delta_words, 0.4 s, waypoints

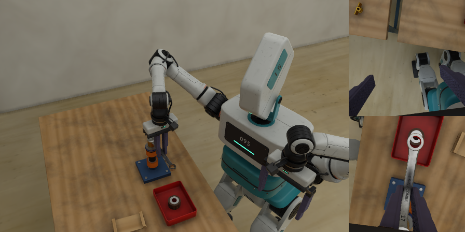R -53 929 923, 0 100 0, -88 0 -48, 17. L 327 829 611, 0 100 0, -65 0 76, 128. Base. Camera 1129, 0 63 78, 100 0 0

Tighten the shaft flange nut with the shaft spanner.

R left 17 near 7 cw 11 close 8 L right 0 B500500500
